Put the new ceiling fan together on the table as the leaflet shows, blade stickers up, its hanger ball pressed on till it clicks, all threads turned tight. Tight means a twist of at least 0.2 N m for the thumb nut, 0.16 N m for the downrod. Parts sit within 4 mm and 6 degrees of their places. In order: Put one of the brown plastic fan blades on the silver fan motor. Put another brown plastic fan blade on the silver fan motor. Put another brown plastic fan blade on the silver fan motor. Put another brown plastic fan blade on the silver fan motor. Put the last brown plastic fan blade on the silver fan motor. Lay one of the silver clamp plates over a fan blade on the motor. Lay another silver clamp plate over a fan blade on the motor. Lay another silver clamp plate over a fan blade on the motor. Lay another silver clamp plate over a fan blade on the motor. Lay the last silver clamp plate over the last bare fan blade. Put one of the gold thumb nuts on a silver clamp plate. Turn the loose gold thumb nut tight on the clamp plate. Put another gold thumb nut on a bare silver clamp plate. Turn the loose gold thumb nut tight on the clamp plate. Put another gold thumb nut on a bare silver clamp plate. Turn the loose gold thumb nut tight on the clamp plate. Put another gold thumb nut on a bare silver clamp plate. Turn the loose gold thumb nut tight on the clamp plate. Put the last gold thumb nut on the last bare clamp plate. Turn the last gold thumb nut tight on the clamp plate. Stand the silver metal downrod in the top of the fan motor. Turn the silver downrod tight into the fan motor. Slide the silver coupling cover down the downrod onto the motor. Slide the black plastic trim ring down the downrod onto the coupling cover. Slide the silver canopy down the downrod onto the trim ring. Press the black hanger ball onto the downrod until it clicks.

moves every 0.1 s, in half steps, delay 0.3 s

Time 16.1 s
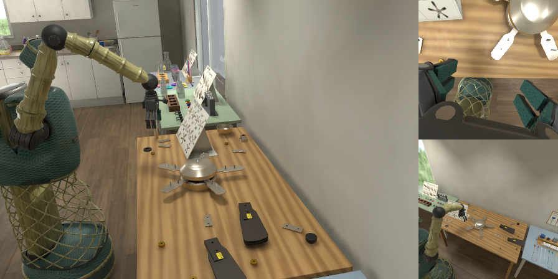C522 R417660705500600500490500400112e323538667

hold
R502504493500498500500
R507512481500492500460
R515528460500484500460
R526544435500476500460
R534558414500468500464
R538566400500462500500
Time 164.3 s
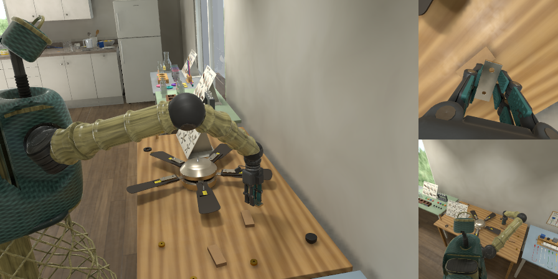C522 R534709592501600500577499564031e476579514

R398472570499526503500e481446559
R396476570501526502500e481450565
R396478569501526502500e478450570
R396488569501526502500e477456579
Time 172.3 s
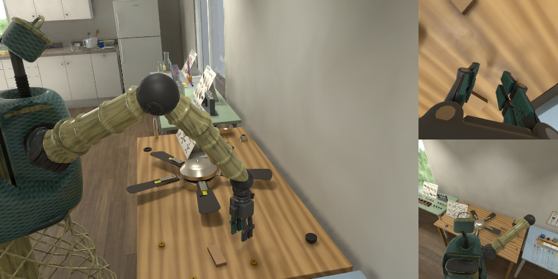C522 R521713533499600501559501419045e460561488

R511506474499510498500
R503500489
hold
hold
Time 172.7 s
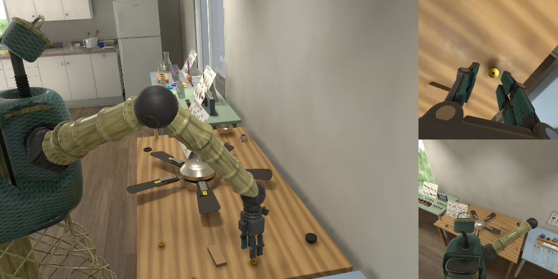C522 R528717517499600501543501410045e459567481

hold
hold
hold
R500512500
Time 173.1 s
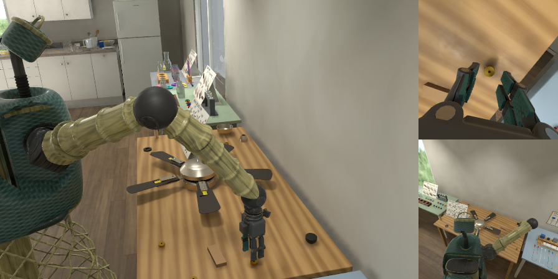C522 R529717515500600501541501409045e459567481

R500524500498500501500
R502538499
R504544499
R500540500
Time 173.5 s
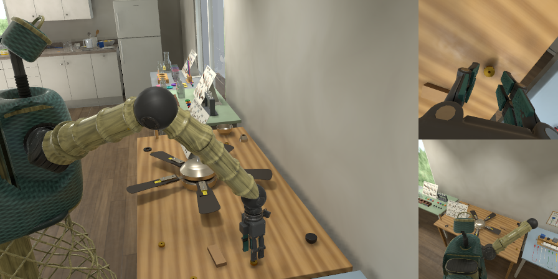C522 R529718515500600501541501409045e459568481

R498528501
R498512501
hold
hold
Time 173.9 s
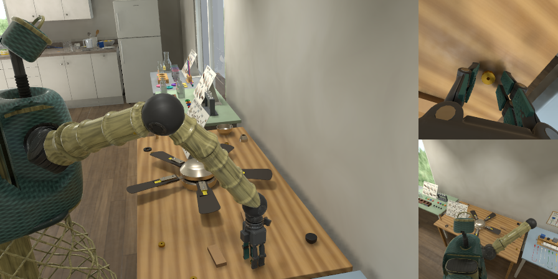C522 R529727515499600500541500409045e463573484

R499498503500500500469
hold
hold
hold
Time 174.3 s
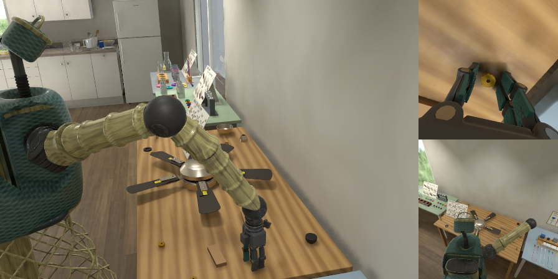C522 R529728515499600500541500409045e464574484

hold
hold
hold
hold
hold
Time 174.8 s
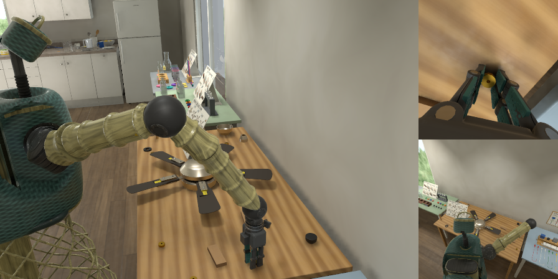C522 R529728515499600500541500409023e464574484

hold
R499486503e494492494
R497470505500498500500e489482493
R496456522499486498500e487472498
R494450546500472500500
R489460583498450501500
R487476613498428501500
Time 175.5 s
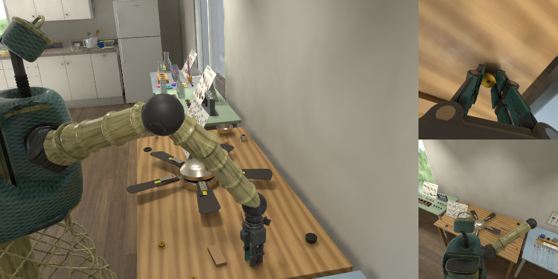C522 R529725515500600500543500410023e463573483

R485484626498420501500e521506540
R486484628500418500500e519512534
R485484626502418499500
R487486626503418501500
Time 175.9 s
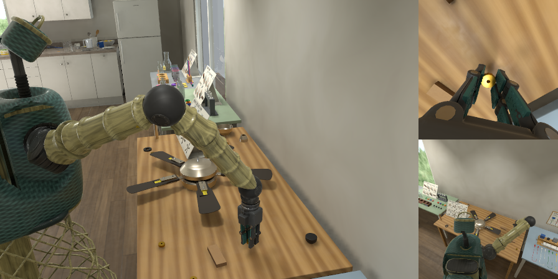C522 R527718535499600499577500436023e463568489

R488484628503418501500
R488484628502418499500e523516552
R485484626502418499500e524518555
R485484626500418500500e523518560
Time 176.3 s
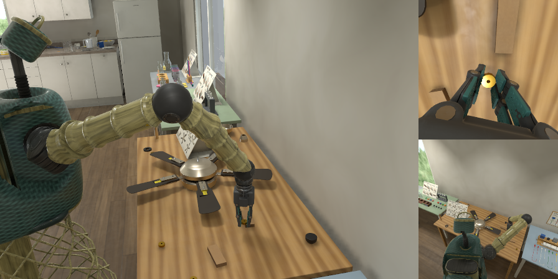C522 R524715562500600499600500492023e468570499

R486484628500418500500
R486484628502418499500
R485484626502418499500
R485484626502418499500e516526570
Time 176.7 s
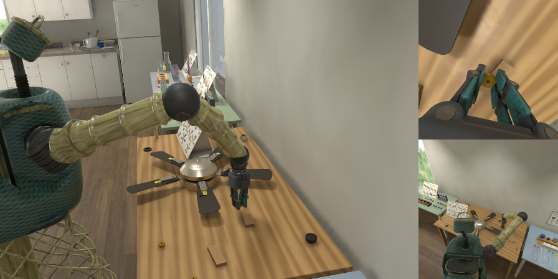C522 R522711589500600499585501552023e473573512

R485486626500420500500e514528571
R487484626500418500500
R488484621502420499500
R487486617503424501500
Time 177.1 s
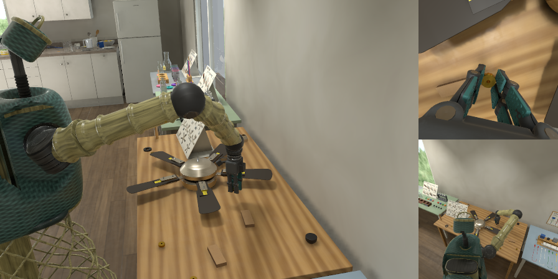C522 R519708617500600499539501592023e477577528

R488488602502434499500e506532565
R492490580500448500500
R493492552502464499500
R495494531502480499500
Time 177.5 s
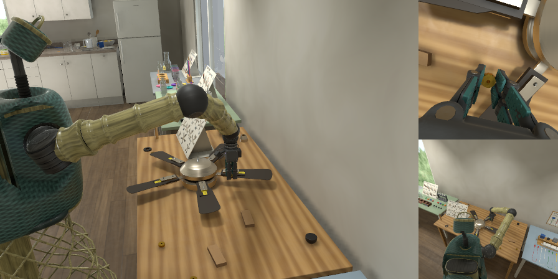C522 R516705643500600499482501598023e479583546

R498498513502490499500
R499500504
R500500500500500500500
hold
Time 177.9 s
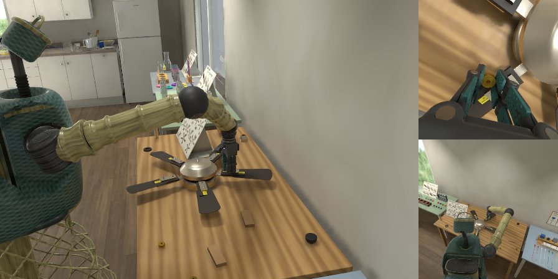C522 R515704653500600500459500591023e479586555

hold
R507498510
R515500522
R527500540
R537500549
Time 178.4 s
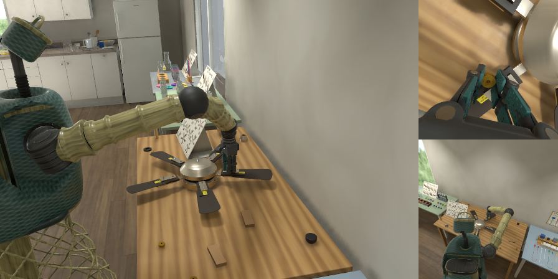C522 R515704653500600500459500591023e479587555

R530502541
R516506524
R507502508
R501500502
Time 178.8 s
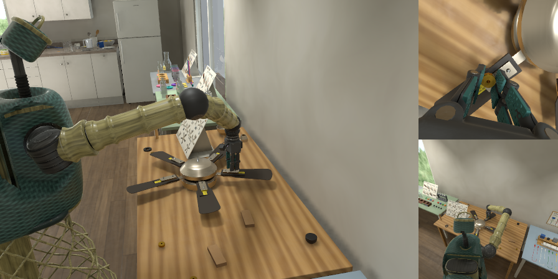C522 R521704661499600500459500591023e479590563

hold
hold
hold
hold
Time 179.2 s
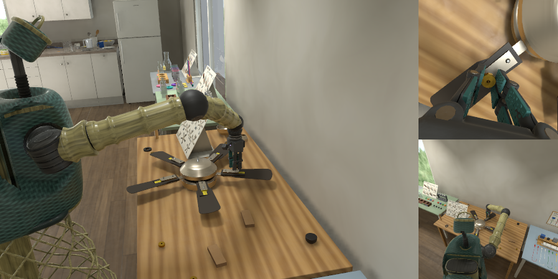C522 R523705664500600500459500591023e479592566

R500502500
R501506502
R501508502
R500508500
R499508498e503510497
R500498500
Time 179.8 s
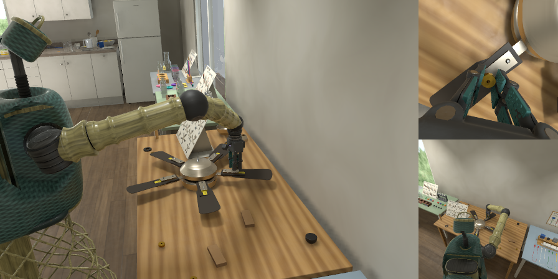C522 R523705664500600500459500591023e479593566

hold
hold
hold
hold
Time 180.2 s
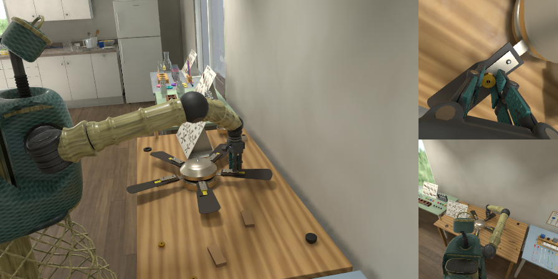C522 R523707664500600500459500591023e479594566

hold
R499502498
R499504498
hold
R500504500
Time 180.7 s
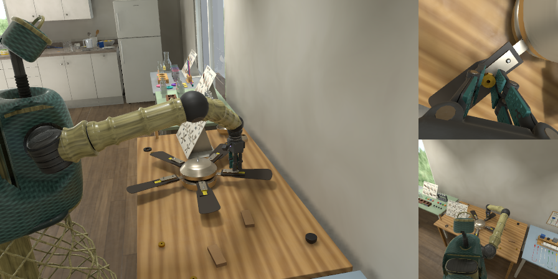C522 R523706664500600500459500591023e479594566

hold
R500504500
hold
hold
hold
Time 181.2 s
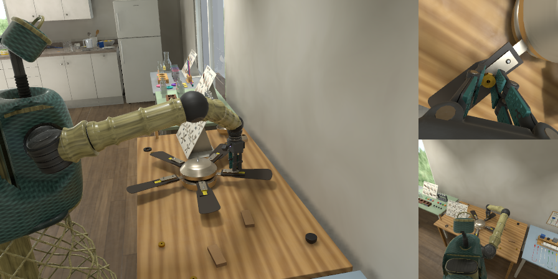C522 R523707664500600500459500591023e479594566

R500502500
R500506500
R500510500
R502510499
R500500500500500500500
hold
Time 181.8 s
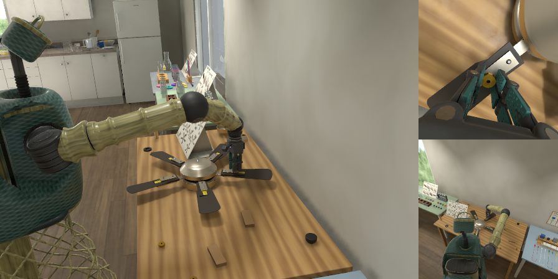C522 R523707664500600500459500591023e479595567

hold
hold
hold
hold
